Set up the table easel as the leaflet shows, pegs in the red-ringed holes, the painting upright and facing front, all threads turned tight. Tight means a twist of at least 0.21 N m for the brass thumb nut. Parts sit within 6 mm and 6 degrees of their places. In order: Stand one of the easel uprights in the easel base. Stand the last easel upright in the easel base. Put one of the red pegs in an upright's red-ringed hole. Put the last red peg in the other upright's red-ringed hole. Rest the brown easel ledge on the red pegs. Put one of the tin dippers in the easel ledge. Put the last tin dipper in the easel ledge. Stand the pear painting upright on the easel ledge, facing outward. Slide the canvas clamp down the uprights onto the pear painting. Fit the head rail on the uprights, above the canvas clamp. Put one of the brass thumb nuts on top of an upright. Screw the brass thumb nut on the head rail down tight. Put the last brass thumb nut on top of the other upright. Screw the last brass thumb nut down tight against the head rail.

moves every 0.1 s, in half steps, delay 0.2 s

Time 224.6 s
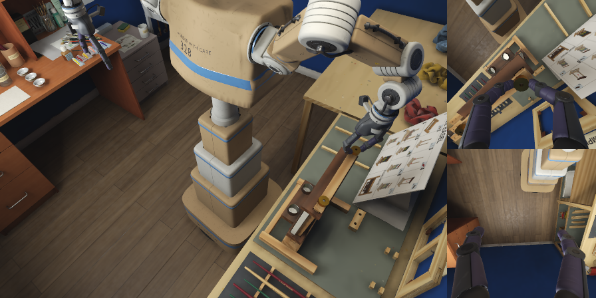C552 R388641461500600500573500432126t500426646i500574647e386572516 L585676382490599508600510500021t500519645i500482646e544576380

L498496504489622509500
L500496504487622509500
L500496504487622509500
L500496504489622509500e495508490
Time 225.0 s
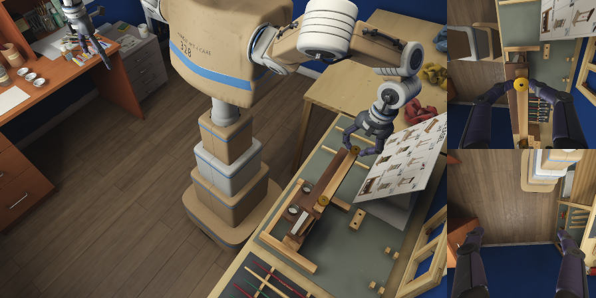C552 R388641461500600500573500432126t500426646i500574647e386572516 L585676382490599507565512425021t500519645i500482646e543579377

L500496504489622509500
L500496504487620509500
L500496504487620509500
L500496504489620509500
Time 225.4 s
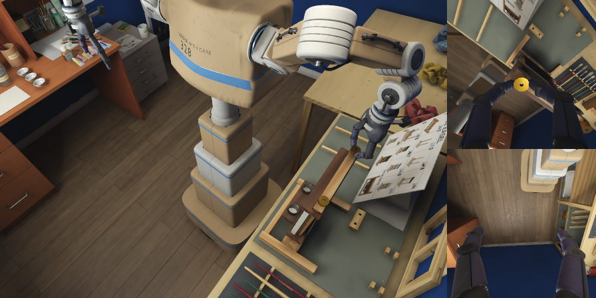C552 R388641461500600500573500432126t500426646i500574647e386572516 L585676382490599508484506401021t500519645i500482646e543581375

L500496504489622509500
L500496504487622509500e497508494
L500496504487620509500
L500496504487622509500
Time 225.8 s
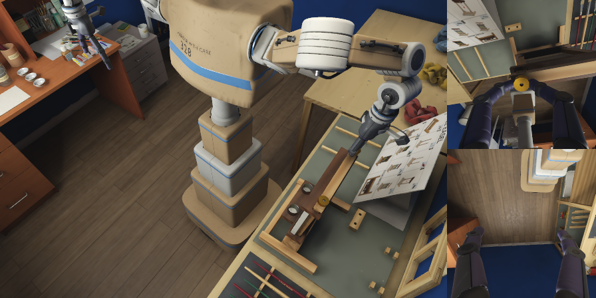C552 R388641461500600500573500432126t500426646i500574647e386572516 L585676383490599508421497439021t500519645i500482646e542583373

L500496504489620509500
L500496502489622509500
L500496502489612509500
L500496504492574505500
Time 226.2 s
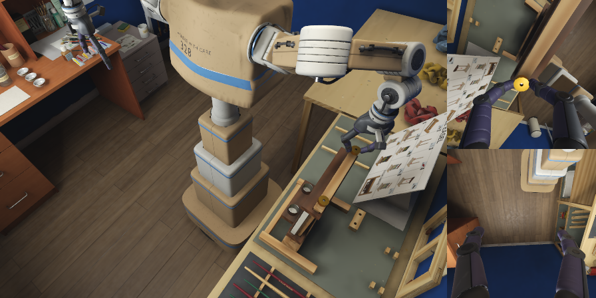C552 R388641461500600500573500432126t500426646i500574647e386572516 L585676383490599508403489520021t500519645i500482646e542585372

L500496504496532502500
hold
hold
Lt500491497i500513496
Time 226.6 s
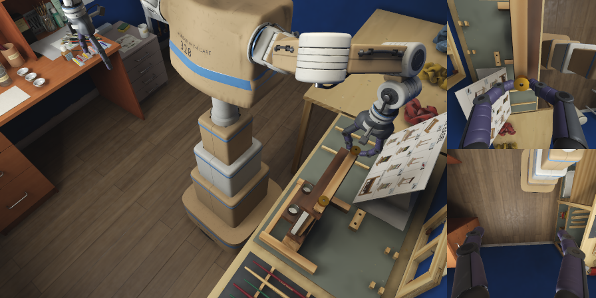C552 R388641461500600500573500432126t500426646i500574647e386572516 L585676382490599508421488560021t500519645i500482646e542587370

L500496504500498500500t500497499i500505499
L500496504500492500500t500501500i500499500
L500496504502478498500t500503500i500497500
L500498504506442495500t500505500i500495500e497488506
L500498502509404493500t500506500i500494500
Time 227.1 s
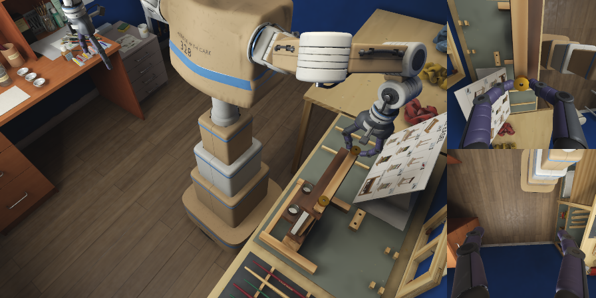C552 R388641461500600500573500432126t500426646i500574647e386572516 L586676382490599508418488556024t500520646i500480646e542587371

L500496502511386491500
L500496504511380491500
L498498504511380491500
L498498502511380491500
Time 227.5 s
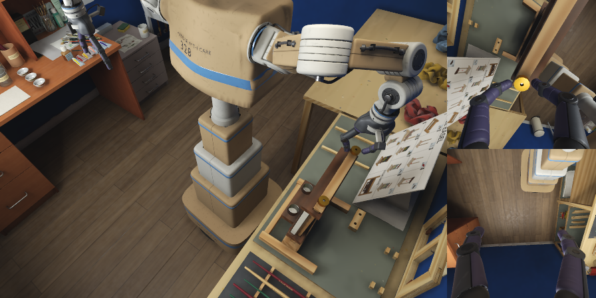C552 R388641461500600500573500432126t500426646i500574647e386572516 L586676382490599508401490503034t500526646i500475646e542585372

L500498502511382491500
L500496504511380491500e499484512
L500496504511378491500
L498496504511380491500
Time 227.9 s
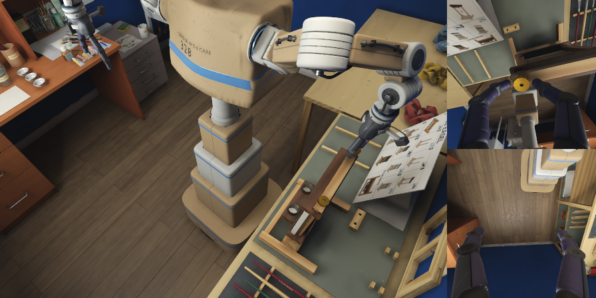C552 R388642461500600500573500432126t500426646i500574647e386572516 L586677382490599508440500420036t500527646i500474646e543582374

L498498504513378491500
L500498502513380491500
L500496502511378491500e501484514
L500496504511378491500
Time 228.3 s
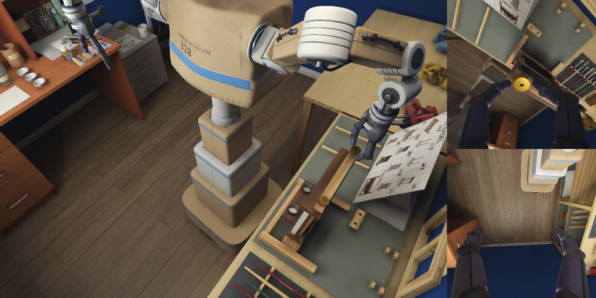C552 R388641461500600500573500432126t500426646i500574647e386572516 L585677383490599508521510403036t500527646i500474646e543580376

L498496504511382491500
L500496502513378491500
L500498502513378491500
L500498502511378491500e503486514
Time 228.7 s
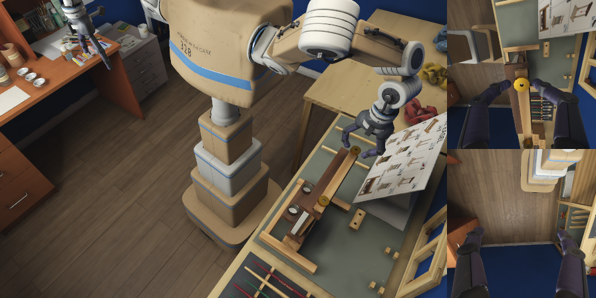C552 R388641461500600500573500432126t500426646i500574647e386572516 L585676382490599507587512453036t500527646i500474646e544577379

L500498504511380491500
L500496504511380491500
L500496504511380491500
L500496502511380491500
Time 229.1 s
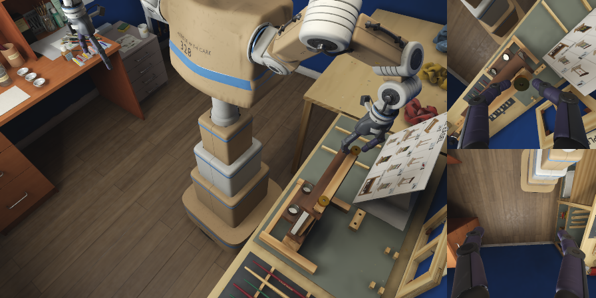C552 R388641461500600500573500432126t500426646i500574647e386572516 L585677382490599507593506536036t500527646i500474646e545575381

L500498502511378491500e506488516
L500498502511388491500
L500496504508426495500
L500496504
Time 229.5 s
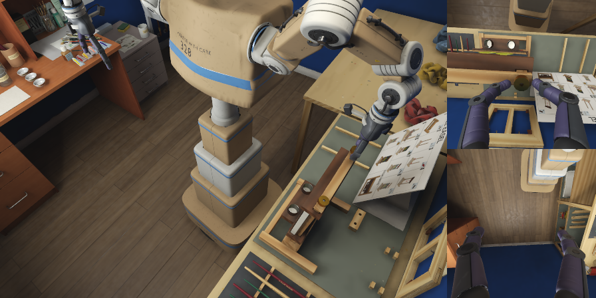C552 R388642461500600500573500432126t500426646i500574647e386572516 L585677382490599507534496594036t500527646i500474646e546572384

L500498504500494500500
hold
hold
L498496504500498500500t500496500i500504500
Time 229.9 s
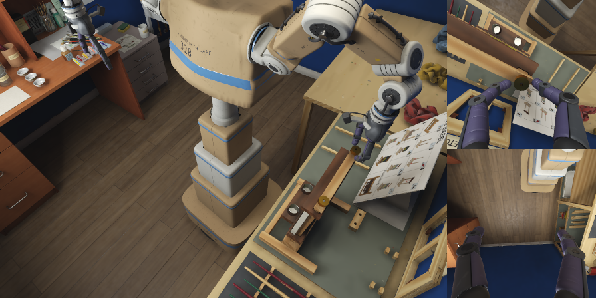C552 R388641461500600500573500432126t500426646i500574647e386572516 L586676382490599508512494599036t500527646i500474646e547572385

L498496504500494500500
Lt500496500i500504500
Lt500496500i500504500
Lt500496500i500504500
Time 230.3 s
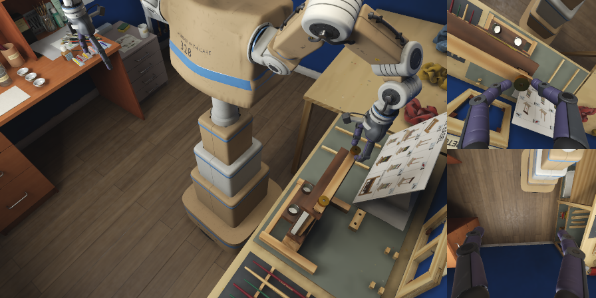C552 R388641461500600500573500432126t500426646i500574647e386572516 L585676382490599507509493599030t500524646i500477646e546572385

L500498504498508500500i500505499
L500498504494548503500t500493498i500512496
L500498504491592507500t500489496i500518493
L498498504489616509500t500488495i500518493
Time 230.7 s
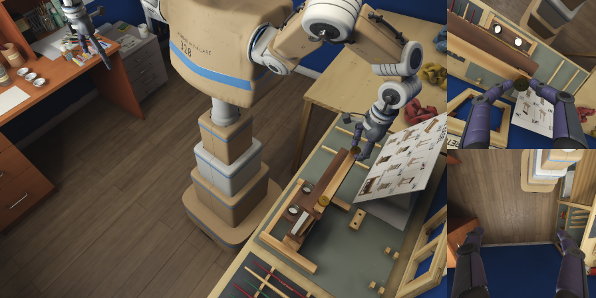C552 R388641461500600500573500432126t500426646i500574647e386572516 L585676382490599507515494599025t500521646i500479646e546572384

L500496504489622509500t500487496i500518494
L500496504487622509500t500488496e493506491
L500496504487622509500
L499496506487624509500i500519493
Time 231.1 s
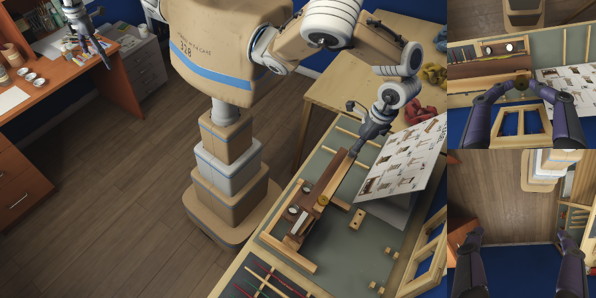C552 R388641461500600500573500432126t500426646i500574647e386572516 L585677382490599508581504558021t500519645i500481646e545575382

L501496506487622507500i500518493
L501496506487624507500
L501498506489624507500e493508489
L501498506489624509500
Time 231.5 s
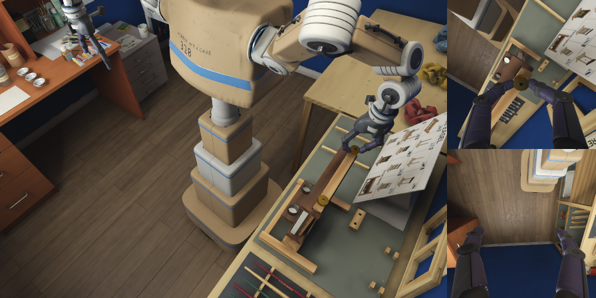C552 R388641461500600500573500432126t500426646i500574647e386572516 L585676382490599507596511475021t500519645i500481646e544577379

L501496506489622509500
L503496506487622509500
L503496506487624507500
L503498506487622507500
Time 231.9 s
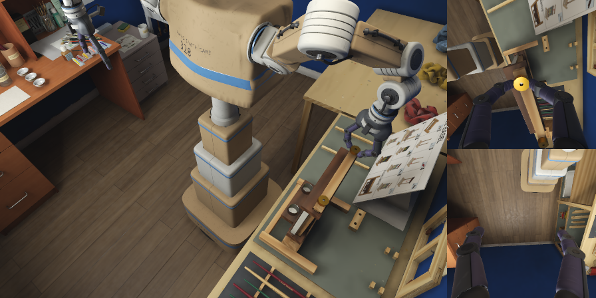C552 R388641461500600500573500432126t500426646i500574647e385572516 L585677383490599507541511409021t500519646i500482646e544579377

L500498504489622509500
L500496504489622509500t500489496i500516494e497510494
L500498504487624509500
L500498504487622509500
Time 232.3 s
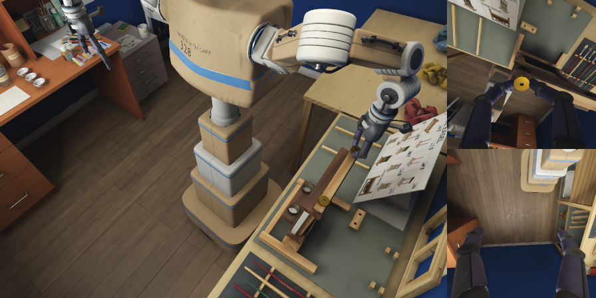C552 R388641461500600500573500432126t500426646i500574647e385572516 L585677383490599507467504406021t500519646i500482646e543581375

L500496504487624509500i500515495
L500496502487622509500
L500498502487626509500
L498498504487624509500t500490496e497510492
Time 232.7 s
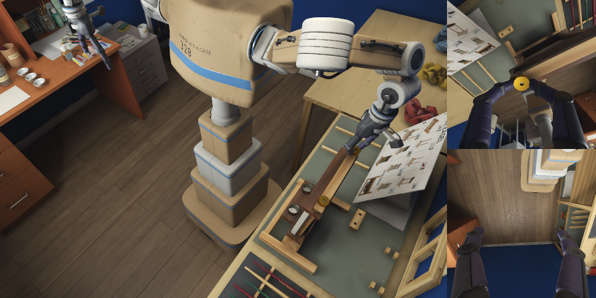C552 R388641461500600500573500432126t500426646i500574647e386572516 L585677383490599507404492475021t500519646i500481646e542584373

L498498504489616509500
L498496504492576505500i500514495
L500496502496532502500
Li500515495
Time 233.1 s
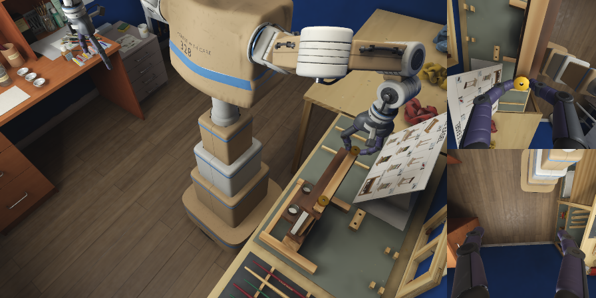C552 R388641461500600500573500432126t500426646i500574647e386572516 L585677383490599507413488547021t500519646i500481646e542586371

hold
hold
L500498504500498500500t500492497i500512496
Lt500497499i500504499
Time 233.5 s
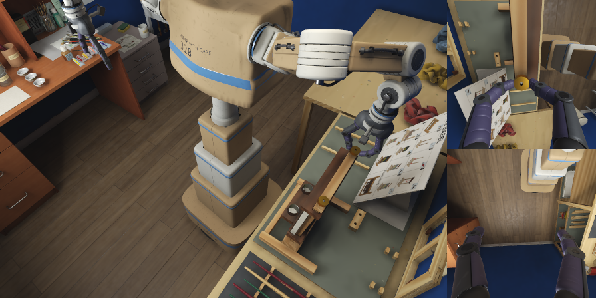C552 R388641461500600500573500432126t500426646i500574647e386572516 L585677383490599507421488559021t500519646i500481646e542586371

L500496504502492500500t500501500i500499500
L498496502502478498500t500503500i500497500
L498498502506442495500t500505500i500495500
L500498502509406493500t500507500i500494500
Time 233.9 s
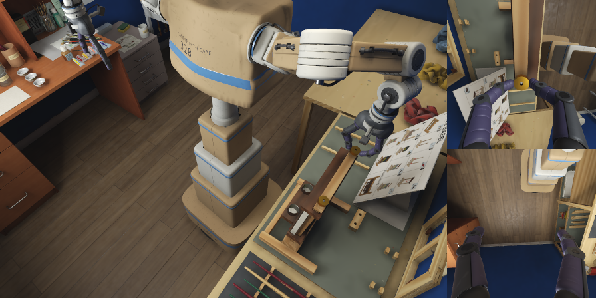C552 R388641461500600500573500432126t500426646i500574647e386572516 L585677383490599508418488556024t500520646i500480647e542586371

L500498504511386491500t500505500i500495500
L500496504511382491500t500502500i500497500e499484512
L500496504511378491500i500499500
L500496502511380491500
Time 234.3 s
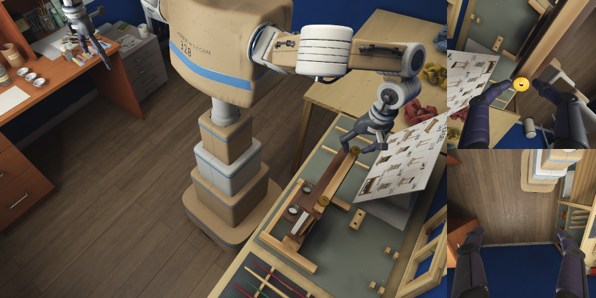C552 R388641461500600500573500432126t500426646i500574647e386572516 L585677382490599507402492482037t500527646i500474647e542584373

L498498502511380491500
L500498502511380491500
L500496502511378491500
L500496504511380491500e501484514
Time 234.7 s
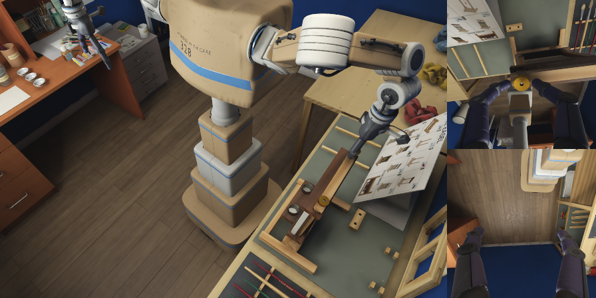C552 R388641461500600500573500432126t500426646i500574647e386572516 L585677382490599507441500420037t500527646i500474647e543582374

L498498504511382491500
L498498504511382491500
L500496502511380491500
L500496502511380493500
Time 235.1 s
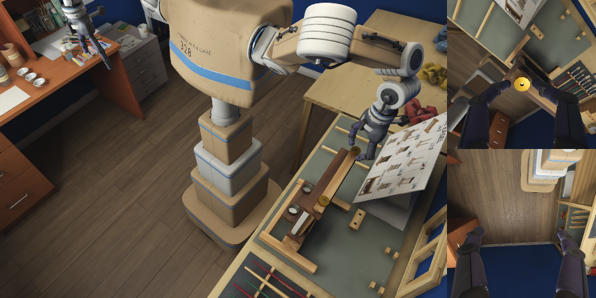C552 R388641461500600500573500432126t500426646i500574647e386572516 L585677382490599507522509403037t500527646i500474647e543580376

L500496504511380493500
L500498504511380491500e503486514
L500498504513378491500
L498496502513380493500
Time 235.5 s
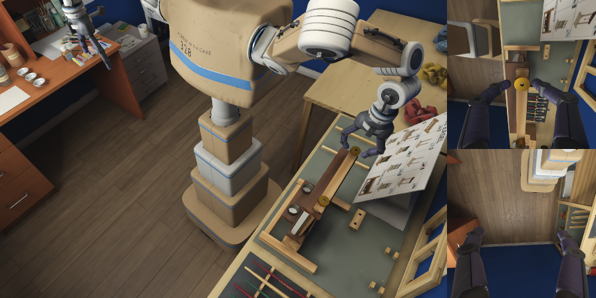C552 R388641461500600500573500432126t500426646i500574647e386572516 L585677382490599507592512464037t500527646i500474647e544577379

L500496502511378491500
L500496502511380491500
L500498504511380491500
L500498504511380493500e508486515
